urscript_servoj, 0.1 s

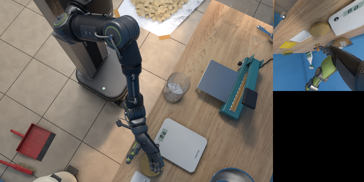R joints 123 -9 -32 100 37 36 -118, 556 -462 161, 25 -95 18, 79 10 -60, 83, tips 16 -17 107, 25 115 100, 7 117 105, -12 117 100, -32 110 81. Torso joints 716. Camera 502 -416 981, -13 24 -96, 87 49 1
servoj([2.1477, -0.1607, -0.5582, 1.7418, 0.6399, 0.6364, -2.0520])
rq_move(0)
set_thumb([0.016, -0.017, 0.107])
set_index([0.025, 0.115, 0.100])
set_middle([0.007, 0.117, 0.105])
set_ring([-0.012, 0.117, 0.100])
set_little([-0.032, 0.110, 0.081])
set_torso([0.716])

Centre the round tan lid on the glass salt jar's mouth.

servoj([2.1247, -0.1447, -0.5421, 1.6238, 0.8988, 0.5065, -2.0795])
set_thumb([0.016, -0.018, 0.107])
set_index([0.025, 0.115, 0.101])
set_little([-0.033, 0.110, 0.080])
